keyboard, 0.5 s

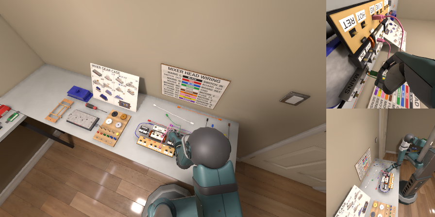R 102 802 313, 47 60 65, -80 -2 60, 0, tips 18 39 107, 19 51 109, 7 45 62. Base. Head 82 58. Camera 930, 0 85 53, 100 0 0

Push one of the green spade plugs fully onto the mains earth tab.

> f6 thumb 0 4 -3 index 1 -3 -4
